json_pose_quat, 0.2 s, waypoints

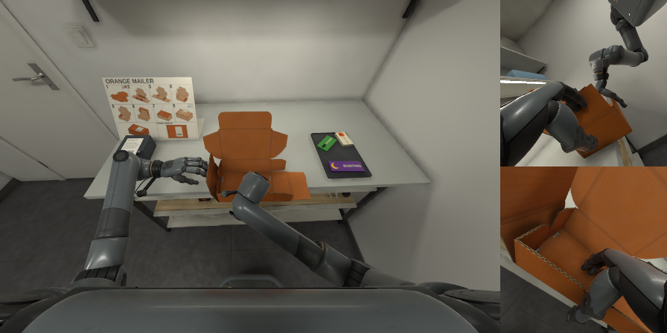R 454 4 843, -8 0 -100, 100 1 -8, 80, tips 16 -1 123, 28 95 124, 6 95 124, -17 95 121. L 481 190 917, 6 -73 -68, -6 68 -73, 60, tips 17 -9 123, 27 -84 124, 6 -86 124, -16 -85 121. Base. Head 0 52. Camera 123 0 1444, 62 0 -79, 0 -100 0
{"right": {"position": [0.454, 0.004, 0.843], "rotation": [0.027, -0.705, -0.708, 0.030], "gripper": 0.080, "thumb": [0.016, -0.001, 0.123], "index": [0.028, 0.095, 0.124], "middle": [0.006, 0.095, 0.124], "ring": [-0.017, 0.095, 0.121]}, "left": {"position": [0.481, 0.190, 0.917], "rotation": [0.014, -0.039, 0.917, -0.397], "gripper": 0.060, "thumb": [0.017, -0.009, 0.123], "index": [0.027, -0.084, 0.124], "middle": [0.006, -0.086, 0.124], "ring": [-0.016, -0.085, 0.121]}, "base": [0.000, 0.000, 0.000], "head": [-0.001, 0.908]}

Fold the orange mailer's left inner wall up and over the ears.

{"right": {"position": [0.450, 0.003, 0.829], "rotation": [0.050, -0.700, -0.711, 0.048], "gripper": 0.077, "thumb": [0.017, -0.001, 0.123], "index": [0.028, 0.094, 0.125], "middle": [0.006, 0.089, 0.127]}, "left": {"position": [0.487, 0.158, 0.918], "rotation": [0.013, -0.038, 0.918, -0.395], "gripper": 0.061, "index": [0.027, -0.085, 0.124], "middle": [0.006, -0.087, 0.124]}, "base": [0.000, 0.000, -0.001], "head": [-0.010, 0.894]}
